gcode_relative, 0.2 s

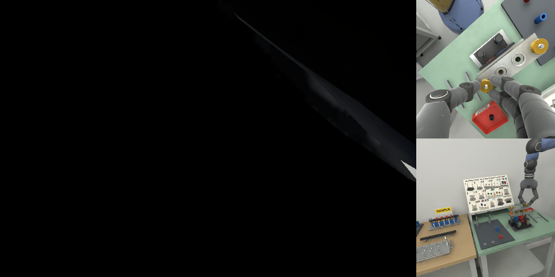R 562 -359 1021, 0 1 -100, 89 46 0, 15, tips 0 -21 176, 15 17 178, -15 16 177. Camera 285 -696 1435, 57 63 -53, 73 -68 -2

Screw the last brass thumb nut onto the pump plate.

G91 G1 X-0.4 Y0.0 Z0.5 A-0.1 B0.2 C-18.6 S0.4
M100 (thumb) 0.0 -7.3 3.3
M100 (index) 0.0 5.5 3.0
M100 (middle) 0.0 4.9 2.0
